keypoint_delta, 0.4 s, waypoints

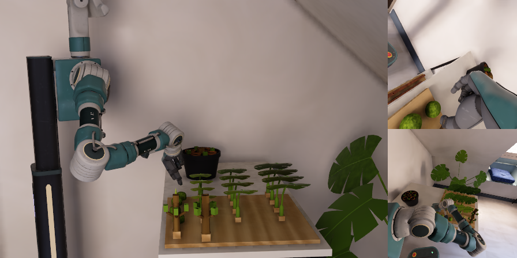R -73 506 1706, 32 94 13, -36 0 93, 32, tips 15 14 125, 15 79 125, 6 44 74, -10 40 67, -21 39 59. Base. Camera 594, 0 19 98, 100 2 0

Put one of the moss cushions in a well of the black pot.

R503515498514494505513494504t500500500i500500500m501500500r500500500l500500500 B500500500
